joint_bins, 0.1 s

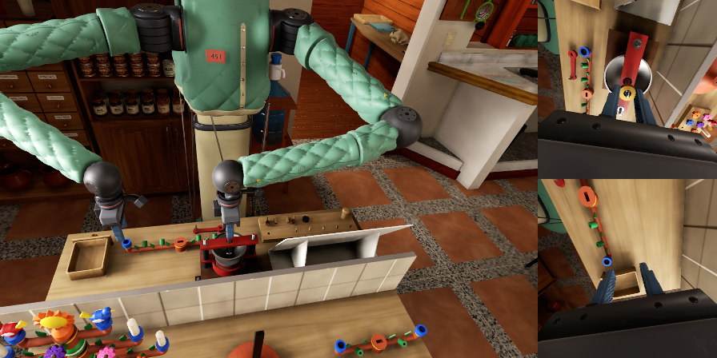R joints 85 71 -114 125 -109 68 -31, 560 -374 212, 0 0 -100, 100 0 0, 43. L joints 79 25 -99 111 75 -81 -3, 632 -56 249, 0 0 -100, 100 -1 0, 25. Torso joints 888. Base. Camera 1236 -127 975, -73 21 -65, 21 97 9

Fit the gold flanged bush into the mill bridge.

128 128 128 128 128 128 128 99 128 128 128 128 128 128 128 40 128 128 128 128
